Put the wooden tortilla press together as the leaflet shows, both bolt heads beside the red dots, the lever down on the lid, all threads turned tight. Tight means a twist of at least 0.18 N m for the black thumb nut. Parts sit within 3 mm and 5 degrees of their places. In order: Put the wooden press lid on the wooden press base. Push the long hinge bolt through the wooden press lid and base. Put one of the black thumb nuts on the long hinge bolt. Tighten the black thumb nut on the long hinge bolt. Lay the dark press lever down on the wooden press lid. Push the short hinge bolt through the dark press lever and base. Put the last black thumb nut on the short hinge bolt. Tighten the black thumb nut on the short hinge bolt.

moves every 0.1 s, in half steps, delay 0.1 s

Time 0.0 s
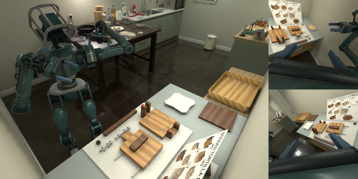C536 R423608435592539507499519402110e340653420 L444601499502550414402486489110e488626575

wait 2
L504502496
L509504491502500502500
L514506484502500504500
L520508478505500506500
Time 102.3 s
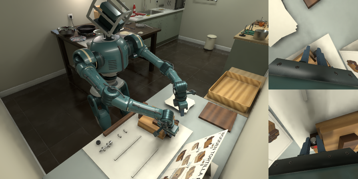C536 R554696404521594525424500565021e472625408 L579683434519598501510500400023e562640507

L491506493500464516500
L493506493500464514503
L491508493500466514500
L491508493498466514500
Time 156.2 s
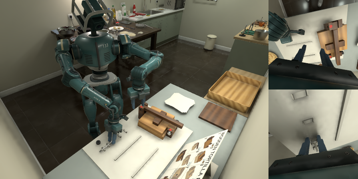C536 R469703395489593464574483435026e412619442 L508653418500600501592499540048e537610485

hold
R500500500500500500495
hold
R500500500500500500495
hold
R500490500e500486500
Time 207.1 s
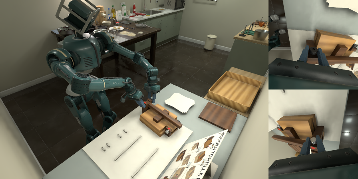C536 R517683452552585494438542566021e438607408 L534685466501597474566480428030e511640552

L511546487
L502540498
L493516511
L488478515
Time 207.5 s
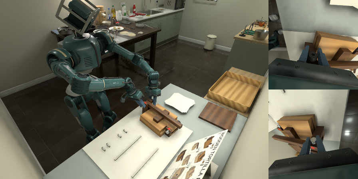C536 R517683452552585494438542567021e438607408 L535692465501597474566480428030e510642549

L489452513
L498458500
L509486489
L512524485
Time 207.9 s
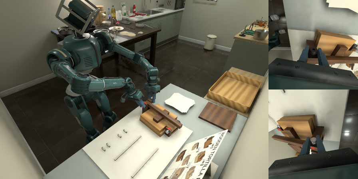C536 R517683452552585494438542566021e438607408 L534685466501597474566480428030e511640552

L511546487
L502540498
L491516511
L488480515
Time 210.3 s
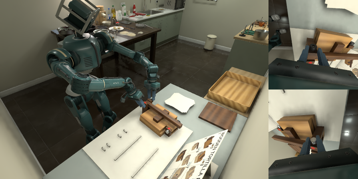C536 R517683452552585494438542566021e438607408 L533680467501597474566480428030e512638552

L507526493
L509514491
L511526489498500498500
L511546489
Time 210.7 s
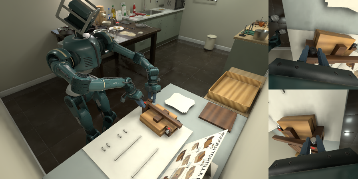C536 R517683452552585494438542567021e438607408 L535685466501597475565480427031e511639551

L502542500
L493516511
L488476515
L487450514
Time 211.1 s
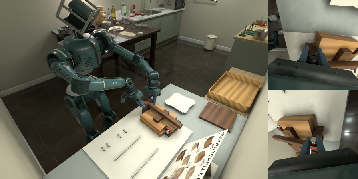C536 R517683452552585495438542566021e437607408 L535692466501596474565479427030e510642551

L496460502
L507486491
L512522485
L513546486
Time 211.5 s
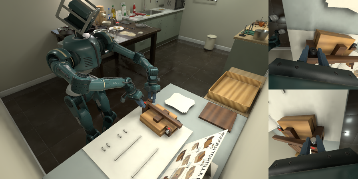C536 R517683452552585494438542566021e438607408 L534685466501596473565479427030e511640552

L502540498
L491516511
L488478515
L489452513
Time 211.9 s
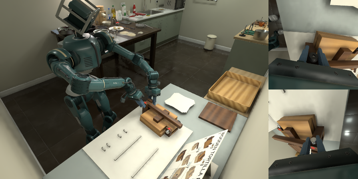C536 R517683452552585495438542566021e437607408 L535692466501596474565479427030e510642551

L498460502
L509486491
L512522485
L511546487
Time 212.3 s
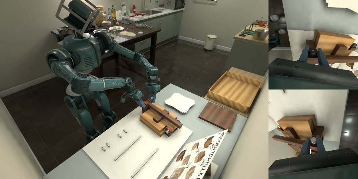C536 R517683452552585494438542567021e438607408 L534685466501596474565479427031e511640552

L502542498
L491516509
L488478515
L489452511
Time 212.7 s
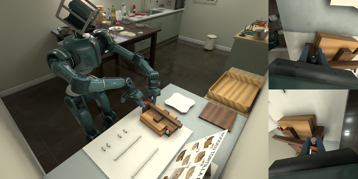C536 R517683452552585495438542566021e437607408 L535692466501596474565479427030e510642551

L498458502
L507484491
L512524485
L511548487
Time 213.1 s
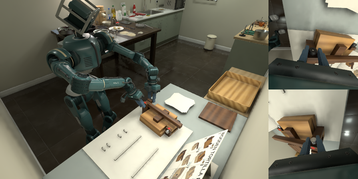C536 R517683452552585494438542566021e438607408 L534685466501596474565479427030e511640552

L502540498
L491516511
L488478515
L487448514
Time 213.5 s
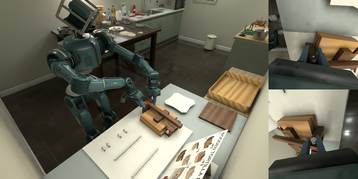C536 R517683452552585495438542566021e437607408 L535692466501596474565479427031e510642551

L491440509
L496446504
L500468500
hold
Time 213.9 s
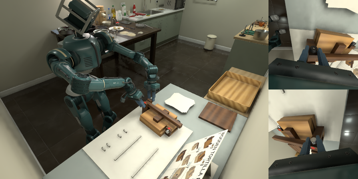C536 R517683452552585494438542567021e438607408 L533681468502596473565479427030e512638553

hold
L500500500
hold
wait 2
L504520498
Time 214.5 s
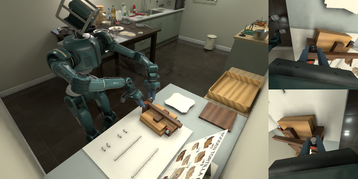C536 R517683452552585494438542567021e438607408 L533680467501596473565479427030e512638553

L506536495502498502500
L505528491
L507512489
L511526491
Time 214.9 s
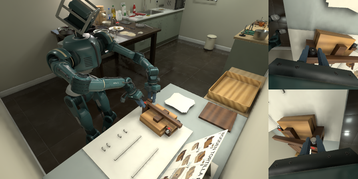C536 R517683452552585494438542567021e438607408 L534685466501597475566481428030e511639551

L511548491
L502544500
L491518511
L488478515
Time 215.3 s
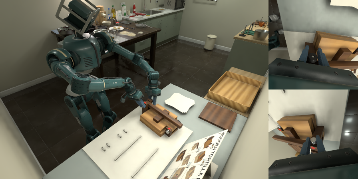C536 R517683452552585494438542567021e438607408 L535692466501597475566480427030e510642550

L487452514
L498454502
L509480491
L512522485
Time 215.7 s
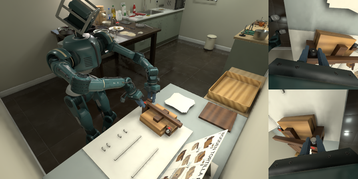C536 R517683452552585495438542566021e438607408 L534685467501597474566480428030e512640552

L513548486
L502542500
L491518511
L486478516
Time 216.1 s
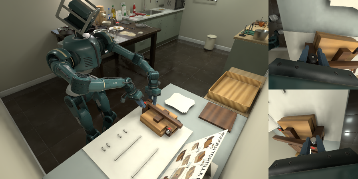C536 R517683452552585494438542567021e438607408 L535692466501597474566480428031e510642550

L485448514
L491436509
L496442504
L500468500
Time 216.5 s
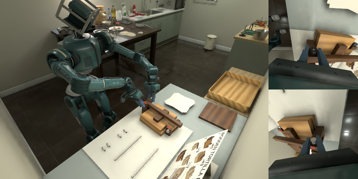C536 R517683452552586495438542566021e438606408 L533682468501597474566480428030e512639553

hold
hold
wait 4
L500504498504500504500
L500510498511500509500
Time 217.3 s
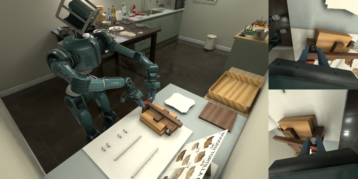C536 R517683452551586495438542566021e438606408 L533680468501597474566480428030e512638553

L502514498516498514500
L502516500518498516500
L500516500520498518500
L500514500520498518500
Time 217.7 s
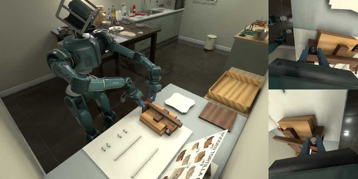C536 R517683452551586495438542566021e438606408 L533682467492598484568494427030e511636546

L500512498518498514500
L500510500513498511500
L500504500507500507500
L500502500
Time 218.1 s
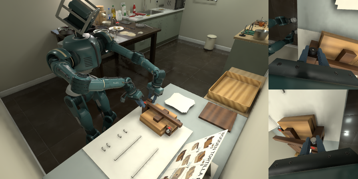C536 R517683452551586495438542566021e438606408 L533685467481598497569511428030e508632535

hold
L502502500500500498470
hold
L500500500
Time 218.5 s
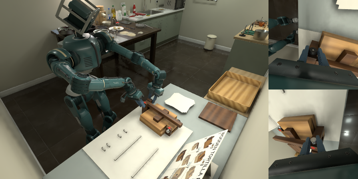C536 R517683452551586495438542566021e438606408 L533685468480598497568512428028e508632534

hold
hold
L502500500493500495500
L502500500486500487500
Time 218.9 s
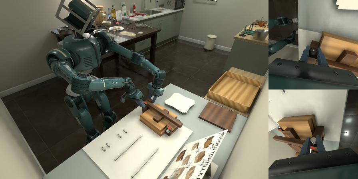C536 R517683452552585494438542566021e438606408 L533685468480598497568512428026e508632535

L502500498480498482500
L502500498477500478500
L502500500475500477500
L502500500473500477500
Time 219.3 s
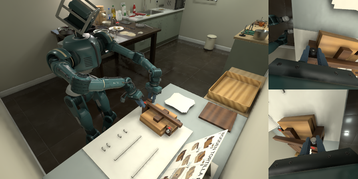C536 R517683452552585494438542566021e438606408 L533685467494598484569492428026e511636544

L502500500473500477500
L502500500475500477500
L502498500475500477500
L500498502475500477500
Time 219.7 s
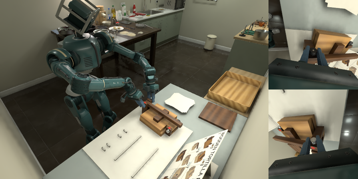C536 R517683452552585495438542566021e438606408 L534685467510593466565468431025e512641557

L500498502478500480500
L500498502484500484500
L498498502491500489500
hold
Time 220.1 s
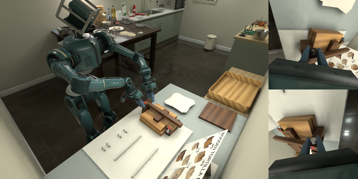C536 R517683452552585495438542566021e438606408 L534685466522586454560451437025e511645565

hold
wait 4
L498500502498500500510
L498500502498500500507
hold
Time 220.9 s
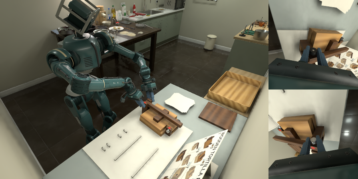C536 R517683452552585495438542566021e438606408 L534685466522585453560450437027e511645566

hold
L500500500504500502500
L500500500509500507500
L500502500516500514500
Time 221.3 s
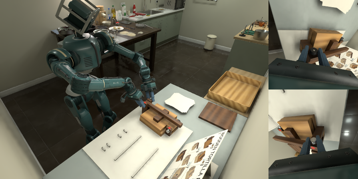C536 R517683452552585495438542566021e438607408 L534685467522586454560450437032e511645566

L502504502522500520500
L500500500525502521500
L498500500525500523500
L498500502525500523500
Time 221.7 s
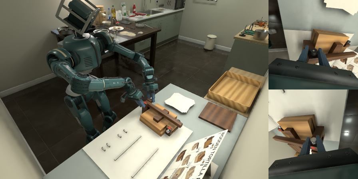C536 R517683452552585494438542566021e438606408 L534685467508595468566471430032e512640555

L500500500525500523500
L500500500525500523500
L498502500525500521500
L498500502522500520500
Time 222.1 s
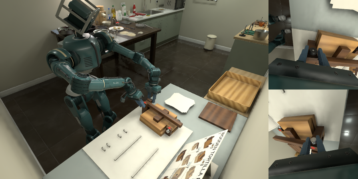C536 R517683452552585494438542566021e438606408 L533685467491599486569496428032e510635542

L500500500518500516500
L500500500513500511500
hold
hold
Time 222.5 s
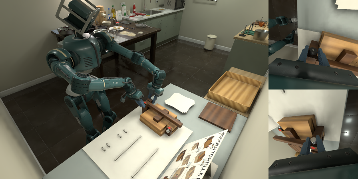C536 R517683452552585494438542566021e438606408 L533685467480598497569512428032e508632535

hold
L502502500500500500468
hold
L500500500
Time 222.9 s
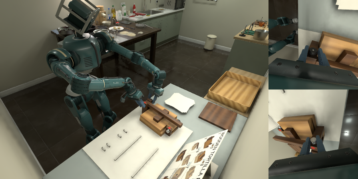C536 R517683452552585494438542566021e438606408 L533685468480598498568513428026e508631534

hold
hold
hold
L502500500496500496500
L502500498491500491500
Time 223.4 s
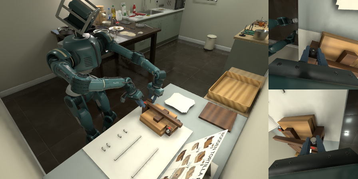C536 R517683452552585494438542566021e438606408 L533685468481598497568512428025e508632535

L502500498484500486500
L502500498478500480500
L502500498473500477500
L502500500471500475500
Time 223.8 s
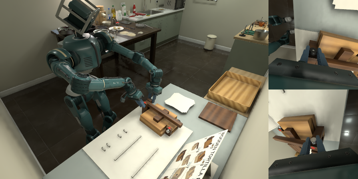C536 R517683452552585494438542566021e438606408 L533685467491599487569496428026e510635542

L502498500473500475500
L502498500473500475500
L502500500473500477500
L502500500475500477500
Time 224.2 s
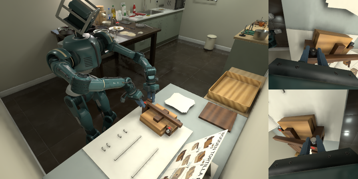C536 R517683452552585494438542566021e438606408 L534685467509594468566470431026e512640555

L500500502477500478500
L500500502480500482500
L498500502489500489500
L498500502495500494500
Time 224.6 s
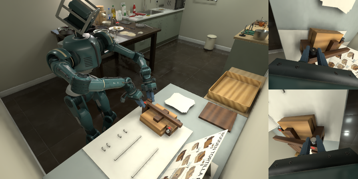C536 R517683452552585494438542566021e438606408 L534685466521586454560451437025e511644565

hold
hold
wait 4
R504500498500502500511 L498500502500500498510
L498500502500500500507
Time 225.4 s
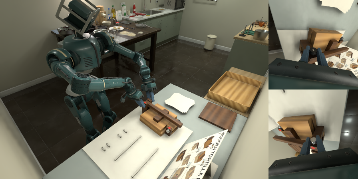C536 R517683452552585494438542566021e438606408 L534685466522585453559450437025e511645566

hold
hold
R496496500 L498498502
R490486501 L495488507
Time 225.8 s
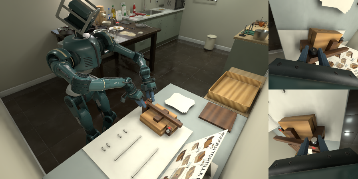C536 R517683452552585494438542567032e438607408 L534684467522585453560450437032e511645566

R482472502 L489474513
R474458501 L482460522
R458448501500500500509 L474454539500500498509
R436446499e455462475 L466450556
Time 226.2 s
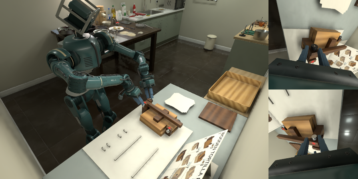C536 R513676452552585494439542567032e435603406 L531678470523585453559450437034e512643569

R421448497500500500518e442464468 L460450569500500500512
R411452496e434470467 L456452575
R419458495e439474475 L462460569
R437470497 L470472552
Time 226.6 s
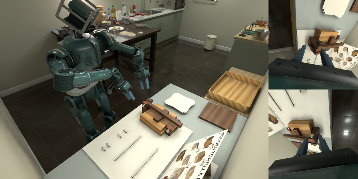C536 R494664451552585494439542567045e420595398 L521666486523585452559449438050e512639585

R464482498 L483484530
R486494498 L493496513
hold
hold
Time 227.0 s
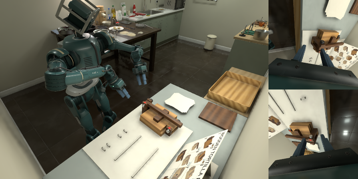C536 R489661451552585494439542567050e416594397 L519664490523585453559449437050e511638588

R500500500
hold
hold
hold
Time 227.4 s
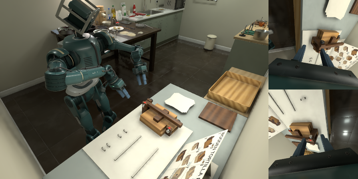C536 R489661451552585494438542567050e416594397 L519664490523585453559449437050e511638588

hold
hold
hold
hold
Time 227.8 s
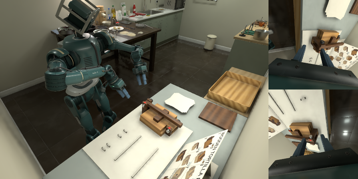C536 R489661451552585494438542567050e416594397 L519664490523585453559449437050e511638588

done
